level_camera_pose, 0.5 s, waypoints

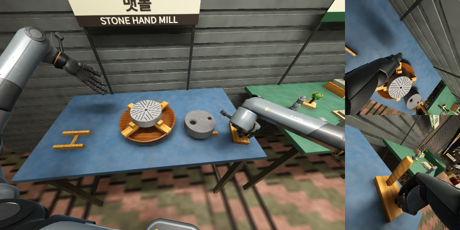R 357 526 388, 9 99 5, 87 -10 48, 7, tips 17 38 121, 25 61 123, 6 62 123, -14 61 121. L -308 278 537, 97 20 12, 22 -94 -27, 28, tips 58 -103 74, 33 -143 96, 6 -153 102, -22 -144 97. Base. Camera 1376, 0 71 70, 100 0 0
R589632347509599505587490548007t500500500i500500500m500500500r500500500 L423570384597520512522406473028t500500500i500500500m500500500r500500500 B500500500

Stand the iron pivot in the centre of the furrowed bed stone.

R589629347509599505587490548000t504526489i498481493m500490498r500496500 L423570384597520512522406473029r500499499
